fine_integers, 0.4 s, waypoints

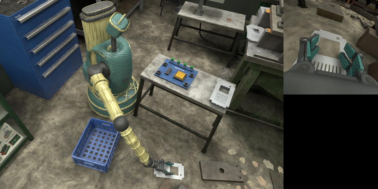R 972 -130 28, 70 61 -38, 66 -75 1, 72. Base. Camera 1190 -820 1762, -44 47 -76, 68 73 6
97205,-13028,2794,-21774,-8212,-14727,7218,0,0,0

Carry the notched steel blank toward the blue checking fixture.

97162,-12993,2692,-21777,-8191,-14684,7135,-3,0,-4
